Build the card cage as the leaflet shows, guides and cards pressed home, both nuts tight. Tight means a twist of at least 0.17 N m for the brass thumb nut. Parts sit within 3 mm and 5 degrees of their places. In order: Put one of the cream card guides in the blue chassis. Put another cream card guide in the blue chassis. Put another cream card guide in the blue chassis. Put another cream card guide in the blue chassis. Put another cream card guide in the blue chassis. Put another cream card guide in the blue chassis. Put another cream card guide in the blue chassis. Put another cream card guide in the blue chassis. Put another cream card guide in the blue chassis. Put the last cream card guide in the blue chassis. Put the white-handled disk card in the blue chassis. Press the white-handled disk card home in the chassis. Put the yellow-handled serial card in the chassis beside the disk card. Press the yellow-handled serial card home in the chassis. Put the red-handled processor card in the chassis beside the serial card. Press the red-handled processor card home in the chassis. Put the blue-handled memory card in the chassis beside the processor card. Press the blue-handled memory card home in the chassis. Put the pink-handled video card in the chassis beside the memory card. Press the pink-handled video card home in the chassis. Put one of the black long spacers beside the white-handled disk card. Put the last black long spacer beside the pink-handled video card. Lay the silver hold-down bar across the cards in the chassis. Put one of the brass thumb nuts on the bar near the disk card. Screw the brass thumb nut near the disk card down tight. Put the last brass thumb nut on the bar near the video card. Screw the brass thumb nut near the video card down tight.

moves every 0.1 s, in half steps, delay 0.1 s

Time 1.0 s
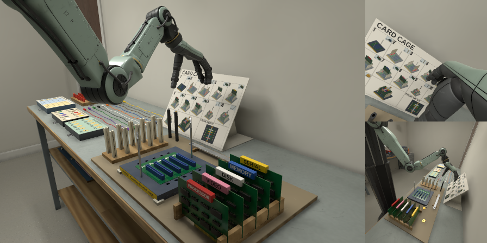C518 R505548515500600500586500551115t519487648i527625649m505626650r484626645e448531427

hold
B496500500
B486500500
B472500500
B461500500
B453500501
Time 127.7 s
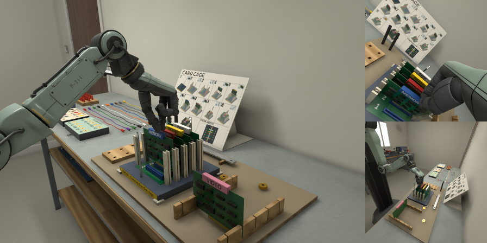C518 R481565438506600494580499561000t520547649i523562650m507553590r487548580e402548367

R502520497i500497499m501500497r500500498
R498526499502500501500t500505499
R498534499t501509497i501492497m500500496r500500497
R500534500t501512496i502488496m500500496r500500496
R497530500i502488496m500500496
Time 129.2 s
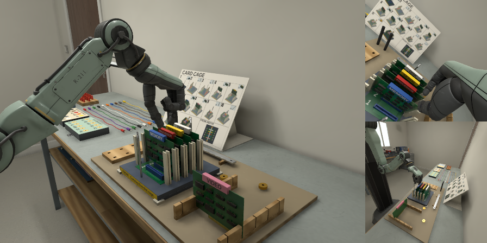C518 R487558429509599492579498561008t520537648i521575650m508552589r487548579e404547367

R551518418475504476500
R551518418475502476500
R550520417474502475500
R551520416474504475500
R551520416474504475500
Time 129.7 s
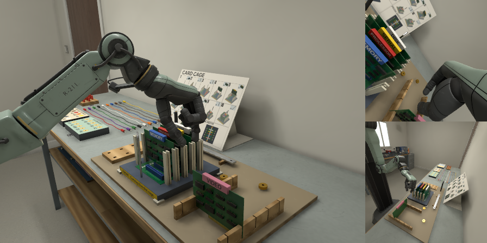C518 R502563405529591469580494559009t520536648i521576650m508553589r487548579e399548361

R550526420476502475500
R545540426478502476500
R532548447483502482500
R515552474490502490500
R505550494
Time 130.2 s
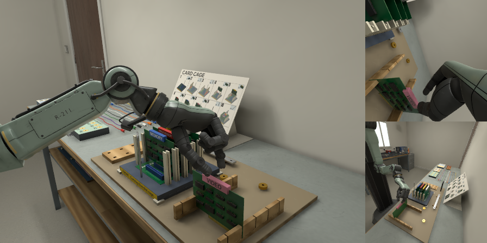C518 R514573385543576452581491558009t520536648i521576650m508553589r487548579e391549357

R499544502
R499530502500498500500
R500514500
hold
hold
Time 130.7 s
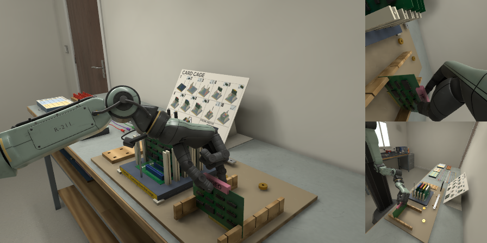C518 R515580385544576452580491559009t520536648i521576650m508553589r487548579e390549356

Ri500497500
Rt500504501i501494500
hold
Rt500504500i501494500
Rt499506500i500494500
Ri500496500
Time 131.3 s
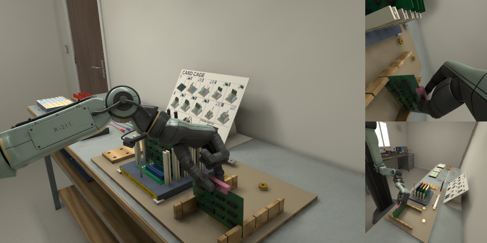C518 R515580385544576452580491559002t520540649i522570651m508553589r487548579e390549356

Rt499501499
Rt501506498i501491497m500500499r500500499
Rt502512496i503486495m500500496r500500496
Rt502515495i503483493
R497496500t502515495i503484494m500500496r500500496
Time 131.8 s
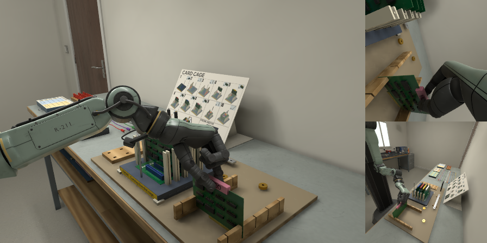C518 R515580385544576452580491559000t520542649i522568651m508553586r487548576e390549356

R497478500t501516495i502483494m500500496r500500497
R500456500m500500496r500500497
R501442498t501515495i503483494m500500496r500501497
R500440500
R495428506m500500496r500501497
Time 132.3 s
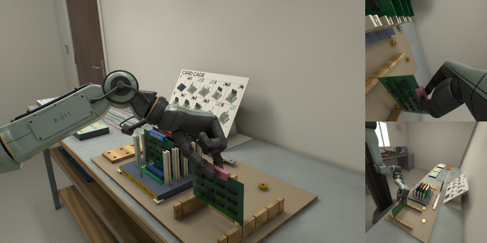C518 R514570385544576452580490559000t520542649i522568651m508553581r487549572e391549356

R488416516
R471418536m500501497r500501497
R455432554
R443452570
R437468578t502516495m500501499r500502499
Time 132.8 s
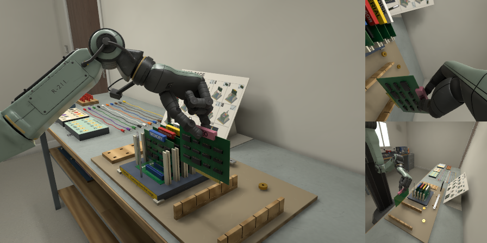C518 R505549397544576452580490559000t519542649i522568651m508554577r487550568e396549360

R434476581500502500500
R434478581
R433476582
R433476582
R433478582
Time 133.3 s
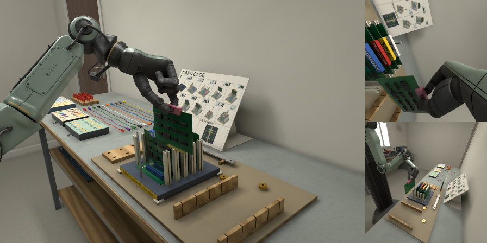C518 R487543419544576452580490559000t520542649i522568651m508555576r487552567e398548367

R434482581500500500500
R440500577
R447522568
R466542542
R488548516502500501500
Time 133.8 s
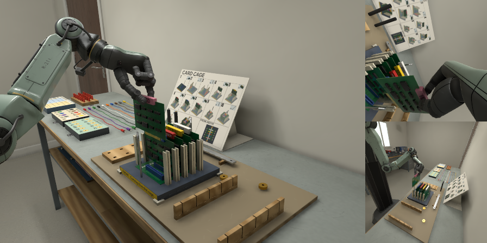C518 R472545437545575452580490558000t520542649i522568651m508555576r487552567e398547375

R499532502
R500512497
Rt503516495
hold
hold
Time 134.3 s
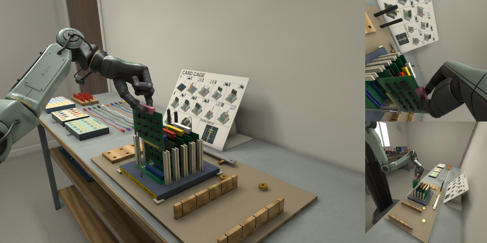C518 R472550438544576452580490558000t520542649i522568651m508555576r487552567e397547373

hold
R503502502
R505504504501502498500
R503510502
R500514500
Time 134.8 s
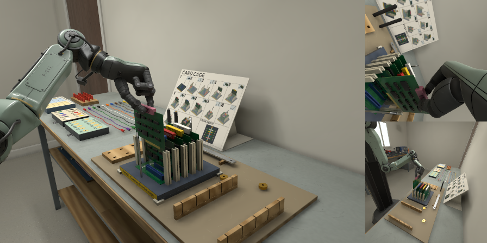C518 R472551438544576452581489558000t520542649i522568651m508555576r487552567e397547373

R498514499
R500512500
hold
R500502500
hold
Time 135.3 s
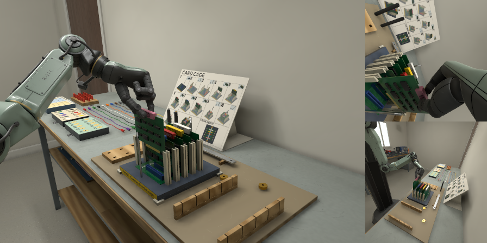C518 R472554438544576452581489558000t520542649i522568651m508555576r487552567e397547372

hold
R501526498
R501554498
R501566498
R500562500
R500548500
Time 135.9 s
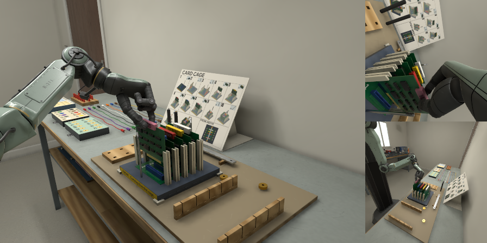C518 R473565438544576452581489558000t520542649i522568651m508555576r487552567e395548368

R500530500500500500500t504516495
R500514500
hold
hold
Rt503512497i501488496
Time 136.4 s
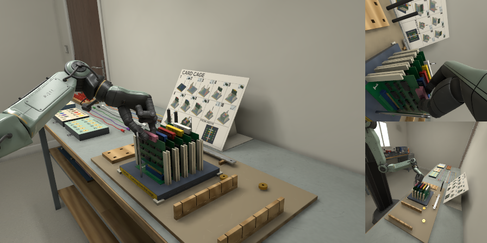C518 R472571438544576452581489557000t520542649i522568651m508555576r487552567e395548367

R500502500t501504499i500496499
Rt500499500i500501500
hold
Rt501499500i501501500
Ri500501500
Rt501497500i500503500
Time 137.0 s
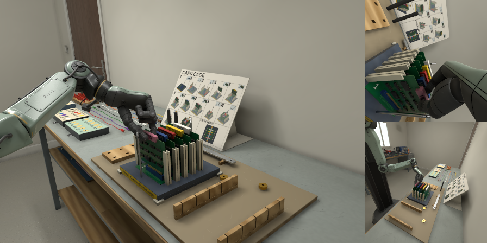C518 R472571438544576452581489557003t520540649i522569651m508555576r487552567e395548367

Rt500496500i499505500
hold
Rt500499500i500505500
Rt500502500i500505500
R500498500
R498496499
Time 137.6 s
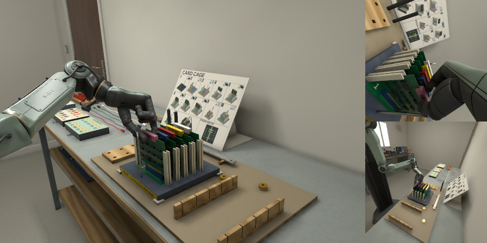C518 R472571438544576452581489558007t520538649i522573650m508555576r487552567e395548367

R498494499i499504501
R500490500
R500480500
R500476500i500499500m500500501r500500501
R500484500m500500502r500498504
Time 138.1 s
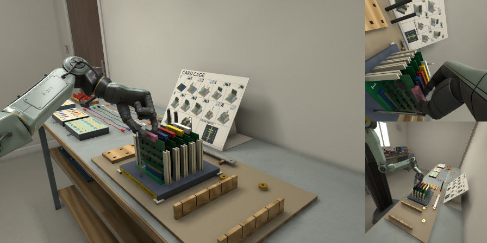C518 R472567438544576452581489558008t520539649i521576651m508555576r487552568e395548367

Ri500498500m500498508r500499506
Rm500499505r500499506
Rm500499508r500499506
R501500498502500501500t500502500i500497500m500500508r500498507
R504498495508500509500t499505500i500493500r500498505
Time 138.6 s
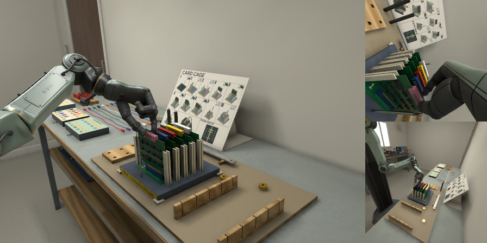C518 R472566438544576452581489558006t520539649i521574651m508553585r487550576e395548368

R506496492515498516500t499505500
R510492487525496524500t500505500i501493500
R512492487530494530500t500505500i501493500
R514492485532494531500t500505500
R514494485532496531500t500505500
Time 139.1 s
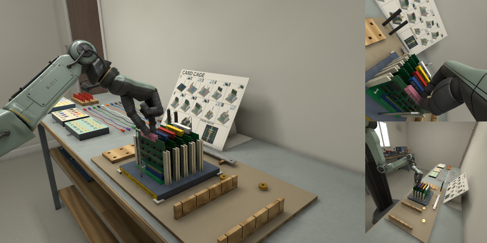C518 R474565436528591471581494559000t519546649i522565651m508553590r487548580e396548365

R514494485532496531500t500504499i500495499m500500499
R512496487530494530500i500497499m500500498r500500498
R508500489525496524500t500504499
R506506492518498519500t501505498i501495498m500499497r500500497
R504516495510498510500m500500496r500500497
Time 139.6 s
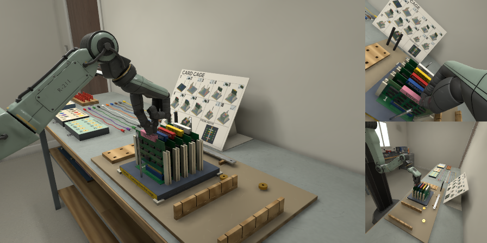C518 R476565433501600499579500561000t519548649i522563650m508553587r487548578e397549362

R501524498i501495499m500500496r500501497
R498532499t501509498i501492498m500500497r500501497
R498538499t501512497i502489497m500500496r500500497
R498536499r500500497
Rt501506498i501496499m500500496r500501497
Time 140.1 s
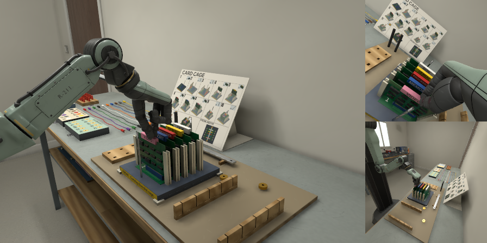C518 R477568433501600502579498562000t519548649i523561650m508553581r487549573e396549360

Rt501502500i500501501m500500502r500501501
Rt501503499i499500500m500500505r500499504
R494524501t501508498i501495498
R496500499t501503499i500499500m500500504r500499503
R496474505t501493500i499508500m500500504r500500503
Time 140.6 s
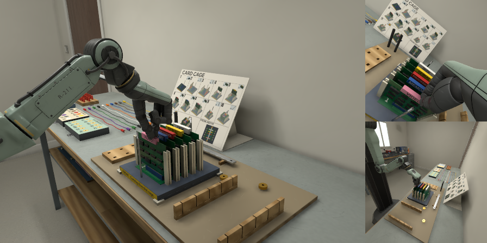C518 R476567433501600501579499562000t519548649i522563651m508553585r487548576e396549361

R502454534498488496500t501487500i498515500m500500504r500500504
R503450562499474492500t500487500
R502472587498466489500t500492500i499509500
R503496602500460487500
R504506608501458486500
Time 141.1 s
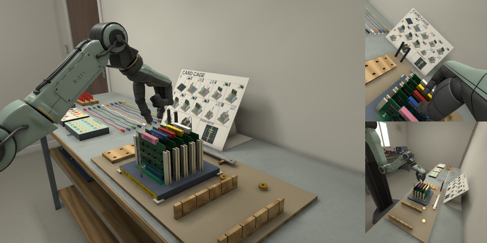C518 R477559451508600500561495579011t519535649i521578650m508553589r487548580e406547371

R506508609502456484500
R504508608502456484500
R505508606502456484500
R505508606502456484500
R505508606502458484500
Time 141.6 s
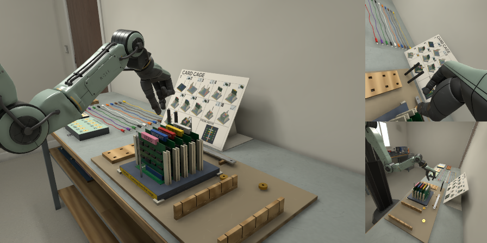C518 R479561481522597506522489597011t519535649i521578650m508553589r487548580e415541386

R505508606501458486500
R505508606501456486500
R506508605502456484500
R506510599504458485500
R504516588502464487500
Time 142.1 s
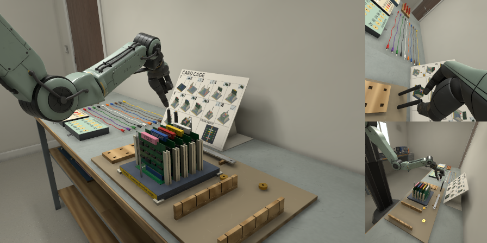C518 R481563508531594515484490598011t519535649i521578650m508553589r487548580e423533401

R504526575501470488500
R504536555503478492500
R502546527502488497500
R501550506
R501544498
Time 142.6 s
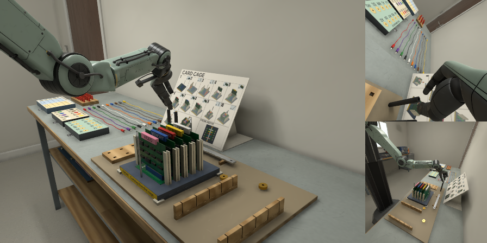C518 R482574524533592522463491593011t519535649i521578650m508553589r487548580e430522414

R501534498
hold
R500504500
hold
hold
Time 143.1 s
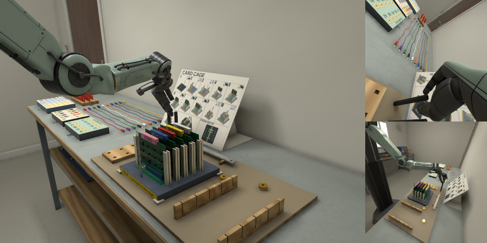C518 R482578524533592522463491593011t519535649i521578650m508553589r487548580e430522413

Rt500504500i500496500
Rt500506500i501494500
Rt500506500i501494500
Rt500505500i501494500
Rt500505500i501494500
Rt500501500i500498500
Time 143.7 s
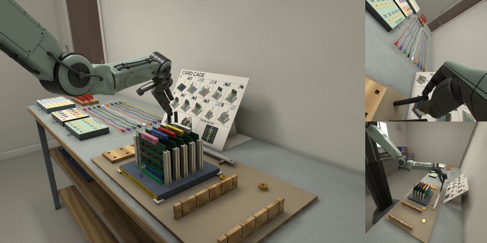C518 R482578524533592522463491593002t520541649i522571651m508553589r487548580e430522413

Rt501506498i501494498m500500499r500500499
Rt501511496i501488495m500500496r500500496
Rt501516494i502485494
Rm500500496r500500496
R500490500t502516495i502486495m500500496r500500497
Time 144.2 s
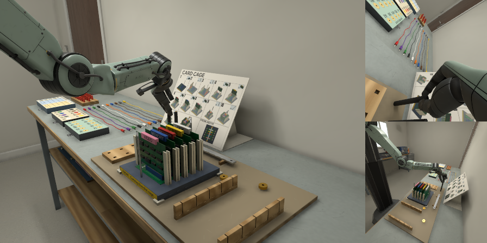C518 R482578524533592522463491593000t519542648i522569650m508553586r487549576e430522413

R500468500m500500496r500500497
R500450500m500500496r500501497
R498440499
R498430499m500500496r500501497
R501414498
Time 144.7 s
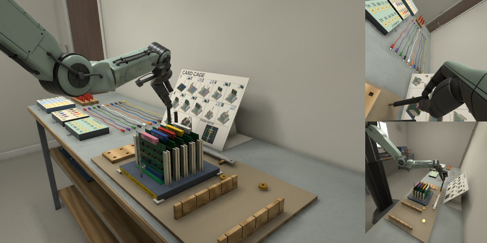C518 R482566524533592523463490592000t519543648i522569650m508553580r487550571e430522413

R504404491t503515495m500500497r500501497
R509404474m500501498
R516416455
R525434434r500501499
R531456416
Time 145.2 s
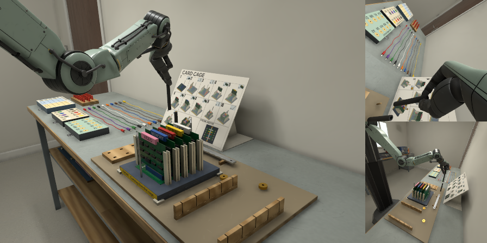C518 R484542516534591523463490592000t519542648i522569650m508554576r487551568e433522411

R534476408
R535488404
R535494404
R536496402
R536494402
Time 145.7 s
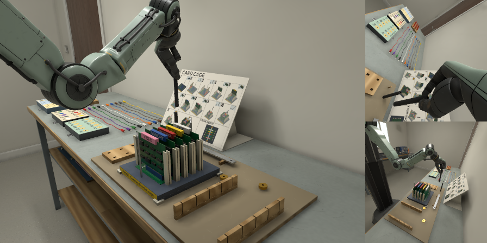C518 R493536491534591523463490592000t519542648i522569650m508554576r487551568e436528398

R533494402
R535494404
R532496411
R526496429
R518498453
